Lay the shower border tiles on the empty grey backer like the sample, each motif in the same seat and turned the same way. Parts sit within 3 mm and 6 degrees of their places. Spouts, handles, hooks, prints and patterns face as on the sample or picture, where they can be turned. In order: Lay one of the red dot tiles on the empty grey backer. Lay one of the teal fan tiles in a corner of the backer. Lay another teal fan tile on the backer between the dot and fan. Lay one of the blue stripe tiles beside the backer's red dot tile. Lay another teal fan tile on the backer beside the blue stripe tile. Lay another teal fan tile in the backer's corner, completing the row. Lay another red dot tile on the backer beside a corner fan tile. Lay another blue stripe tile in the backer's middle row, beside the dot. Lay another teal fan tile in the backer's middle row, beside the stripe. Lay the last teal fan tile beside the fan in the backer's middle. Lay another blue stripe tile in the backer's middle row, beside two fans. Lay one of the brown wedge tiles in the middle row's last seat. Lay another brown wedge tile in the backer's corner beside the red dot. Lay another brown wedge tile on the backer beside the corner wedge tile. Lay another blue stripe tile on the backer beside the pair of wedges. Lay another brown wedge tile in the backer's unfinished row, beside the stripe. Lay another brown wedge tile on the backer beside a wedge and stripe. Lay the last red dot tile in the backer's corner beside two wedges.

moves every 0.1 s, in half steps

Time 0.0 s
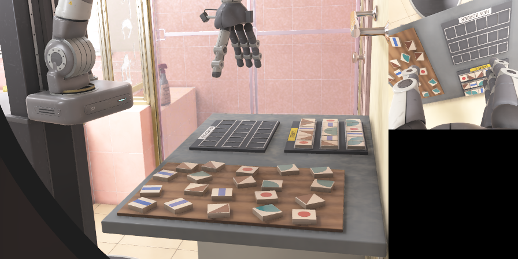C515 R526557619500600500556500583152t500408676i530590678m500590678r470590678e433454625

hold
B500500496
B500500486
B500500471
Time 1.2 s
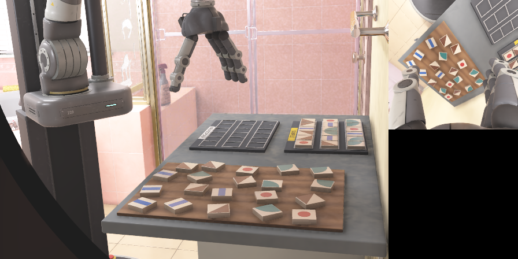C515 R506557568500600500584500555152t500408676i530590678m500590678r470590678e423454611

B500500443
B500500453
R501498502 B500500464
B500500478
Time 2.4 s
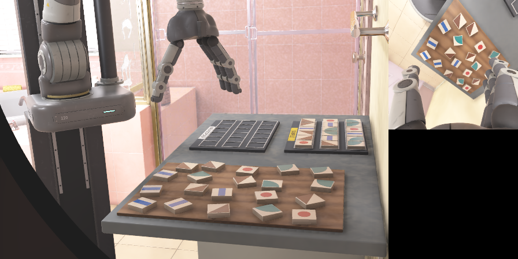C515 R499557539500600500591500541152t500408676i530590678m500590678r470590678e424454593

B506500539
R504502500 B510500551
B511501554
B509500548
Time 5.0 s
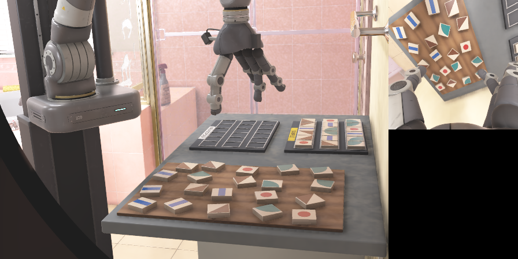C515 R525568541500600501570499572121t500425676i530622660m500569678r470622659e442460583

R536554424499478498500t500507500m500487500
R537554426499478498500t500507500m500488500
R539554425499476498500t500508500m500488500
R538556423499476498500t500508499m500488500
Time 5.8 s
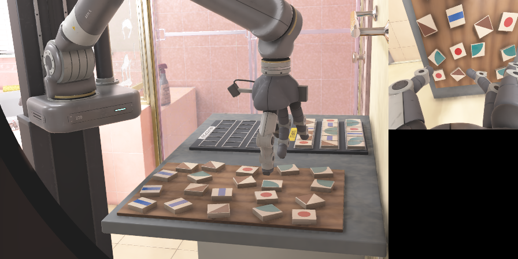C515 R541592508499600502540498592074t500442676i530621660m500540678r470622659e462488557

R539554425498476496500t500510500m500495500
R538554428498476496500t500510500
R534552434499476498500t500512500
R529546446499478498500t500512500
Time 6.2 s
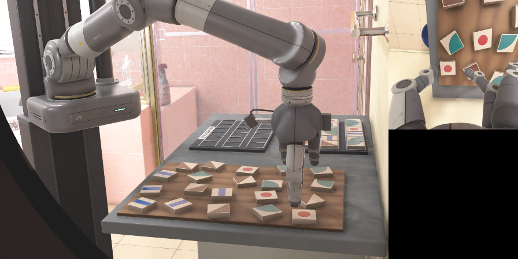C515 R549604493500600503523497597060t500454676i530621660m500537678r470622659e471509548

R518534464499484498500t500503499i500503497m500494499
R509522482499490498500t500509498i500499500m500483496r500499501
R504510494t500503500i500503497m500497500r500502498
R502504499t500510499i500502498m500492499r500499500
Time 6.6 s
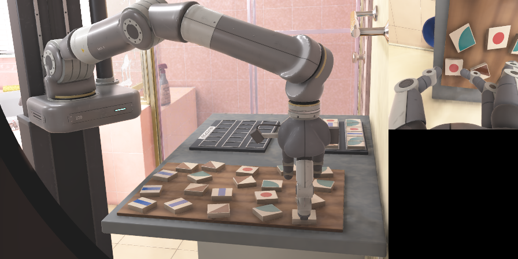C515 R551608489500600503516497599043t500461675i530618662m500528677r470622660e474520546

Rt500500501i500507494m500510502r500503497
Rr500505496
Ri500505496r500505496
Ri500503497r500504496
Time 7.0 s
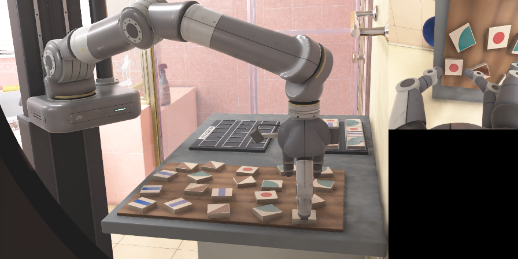C515 R551608489500600503516497599050t500462676i530624658m500535678r470624658e474520546

R503498501i500501499
hold
Rr500504496
hold
Rr500505496
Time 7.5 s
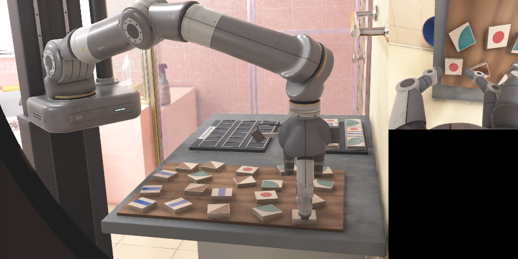C515 R551608489500600503517497599052t500461676i530625657m500536678r470622660e474520546

hold
R500504500
R498510501r500501499
R498516501500498500500
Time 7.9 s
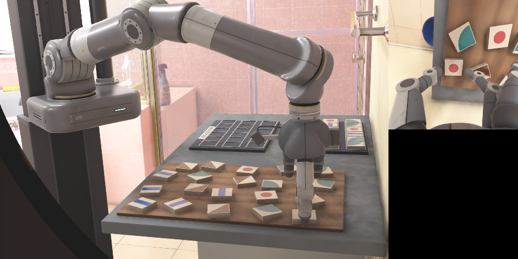C515 R551609489500600503516497599052t500461676i530625657m500536678r470625656e474520546

R500520500
R500518500
R500512500
R499506498
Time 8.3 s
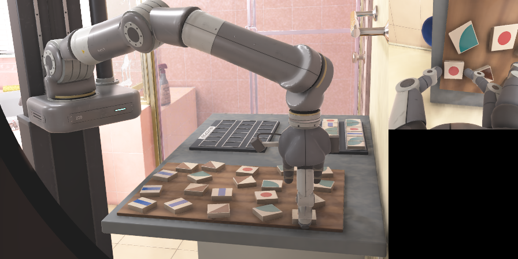C515 R551613489500600503516497599052t500461676i530625657m500536678r470625656e474522546

R499506498
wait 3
R500500500
hold
hold
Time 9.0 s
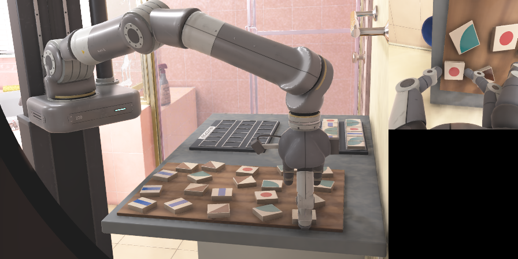C515 R551614489500600503516497599052t500461676i530625657m500536678r470625656e474522546

hold
R500502500
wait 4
R498502501
R498504501
hold
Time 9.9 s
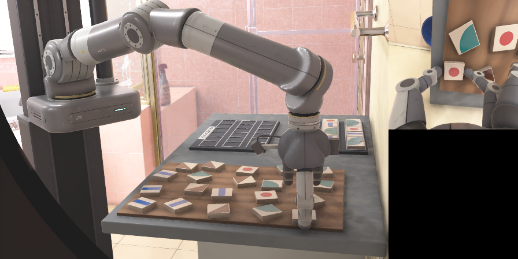C515 R551614489500600503516497599051t500461676i530625657m500536678r470625656e474522545

Rm500501501
hold
Rm500502501
hold
hold
R500502500
R500500500
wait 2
Rt500501500m500500501
Rt500505500m500495500
hold
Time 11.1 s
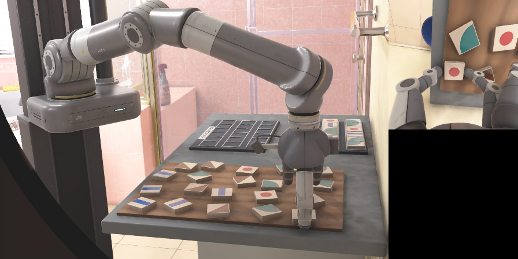C515 R551613489500600503516497599051t500462676i530625657m500536678r470625656e474522545

Rt500505500m500494500
Rt500505500m500494500
Rt500501500m500498500
Rt500503499i500498502m500494498r500497502
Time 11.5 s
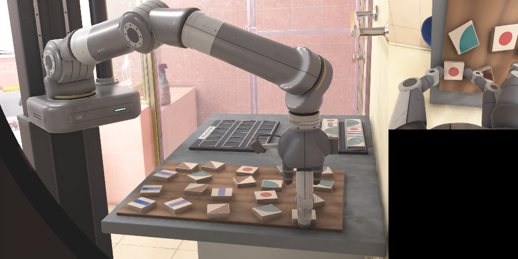C515 R551613489500600503516497599044t500466676i530625657m500534679r470625656e474522545

Rt500504499i500494505m500493498r500494505
Rt500505499i500493506m500492498r500493506
R499490498i500493506r500492506
R500476500i500492506r500492506
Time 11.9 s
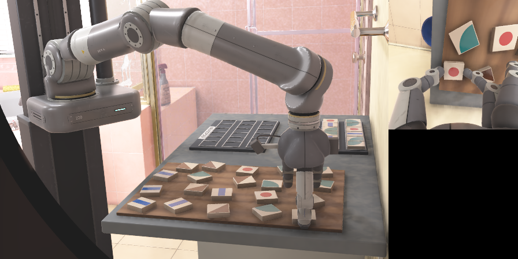C515 R551613489500600503516497599043t500467676i530619662m500533678r470618662e474522546

R502464521498504501500r500492506
R501464557500510500500i500497502r500492505
R500470587500518500500i500496502r500493505
R498480601500526500500i500496503r500495503
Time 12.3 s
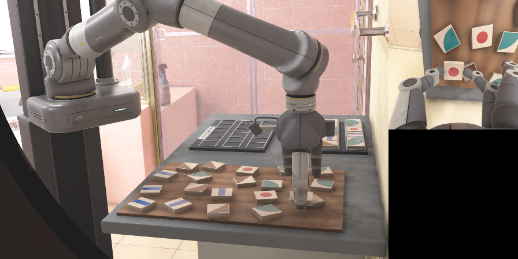C515 R551606500500600502523498597043t500467676i530612667m500533678r470608669e472508550

R500490609500530500500
R500494609500532500500i500495503r500498501
R500496609503532501500i500499500
R500496609503532501500
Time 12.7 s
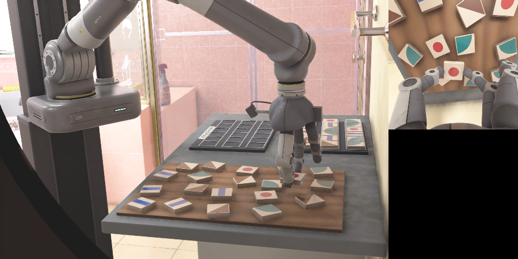C515 R551605524501600501546498589043t500467676i530606671m500533678r470605671e469492560

R500498609500532500500i500499500
R501498611500532500500
R501496611503532501500
R501498606503530501500
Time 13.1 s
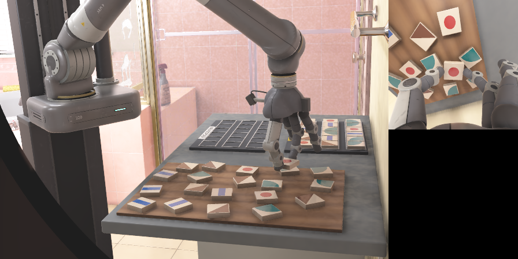C515 R551604545502600501564498577043t500467676i530606670m500533678r470605671e470483572

R499498607500530500500
R500496609500532500500
R501496611502532499500
R500498609501532502500
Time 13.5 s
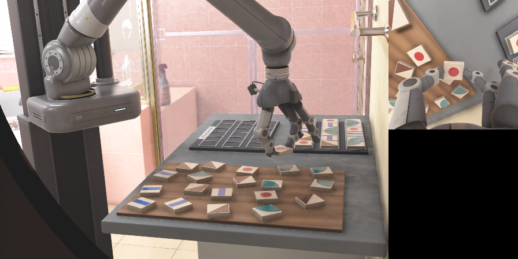C515 R551604572502600501582498557043t500467676i530606670m500533678r470605671e470477584

R500498609501532502500
R501496611500530500500
R500496609502530499500
R500498609502532499500
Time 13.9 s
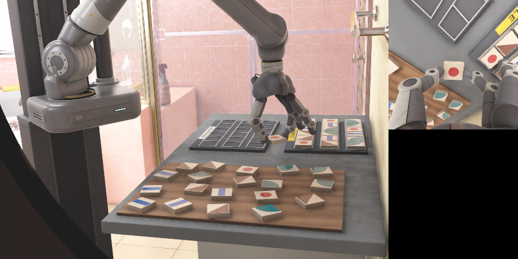C515 R551603594502600500592498538043t500467676i530606670m500533678r470605671e471474597

R502498608500532500500
R500498609501530502500
R500498609502530499500
R500498609502532499500
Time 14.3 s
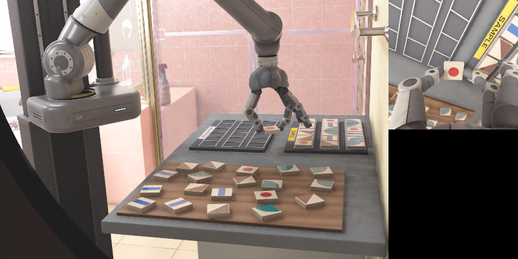C515 R551603621502600500599498512043t500467676i530606670m500533678r470605671e473473609

R500498609500532500500
R500502609500530500500
R500508605500530500500
R499516594500532500500
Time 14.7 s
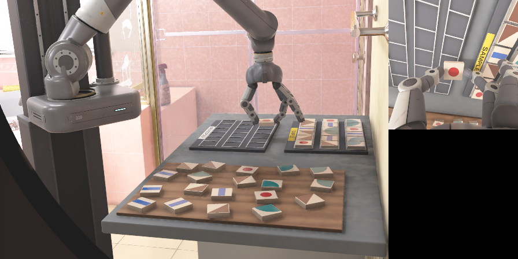C515 R551604644502600499599498488043t500467676i530606670m500533678r470605671e474475622

R500522569502526499500
R501526538502518499500
R501520511502510499500
R499510503
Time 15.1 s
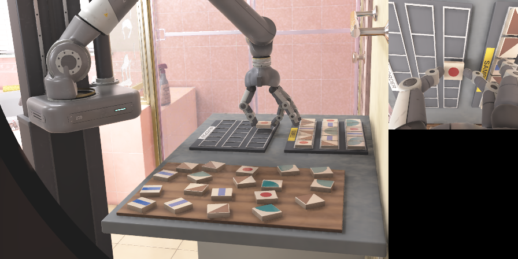C515 R551609655502600500596498473043t500467676i530606670m500533678r470605671e477478629

hold
hold
R500498500
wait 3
R500498500
hold
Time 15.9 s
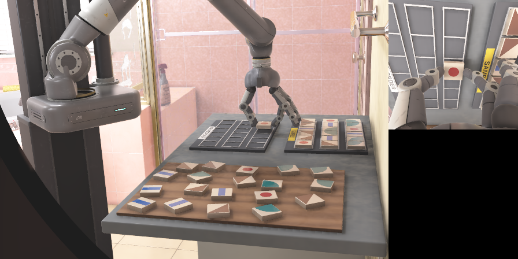C515 R551609655502600500596498473043t500467676i530606670m500533678r470605671e477478629

hold
R498498501498500501500
R498500501
R498504501
R500510500
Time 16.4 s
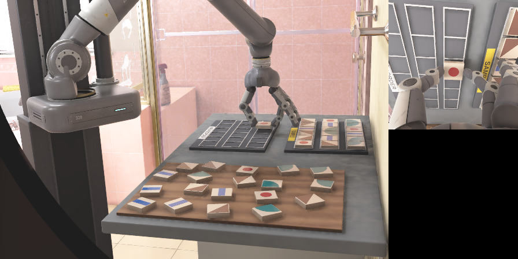C515 R551609655502600499596498473043t500467676i530606670m500533678r470605671e477478629

R500514500
R500514500
R497510499
R497506499
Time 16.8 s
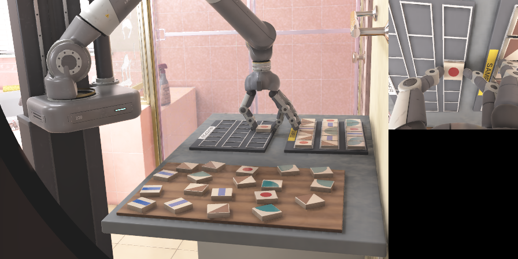C515 R551612655502600499596498473043t500467676i530606670m500533678r470605671e478480630

R500504500
hold
hold
Rt500503499m500495499
Rt500501500m500498500
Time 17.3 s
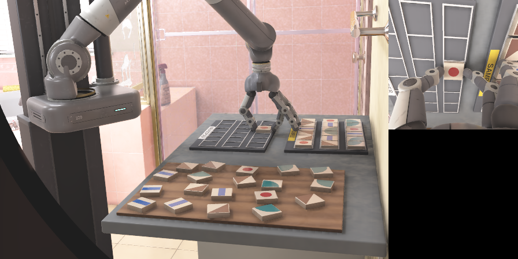C515 R551613655502600499596498473043t500467676i530606670m500533678r470605671e478480630

Rt500499500m500501500
Rt500498500m500502500
Rt500496500m500503500
Rt500496500m500503500
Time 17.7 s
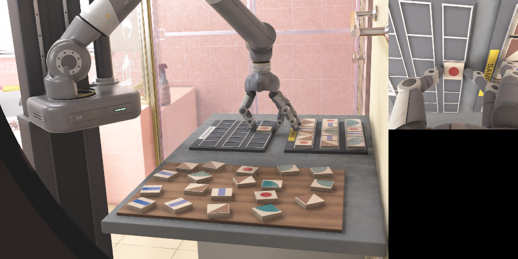C515 R551613655502600499596498473048t500465676i530606670m500536678r470605671e478480630

Rm500502500
Rm500501500
hold
Rm500499500
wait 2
R500484500
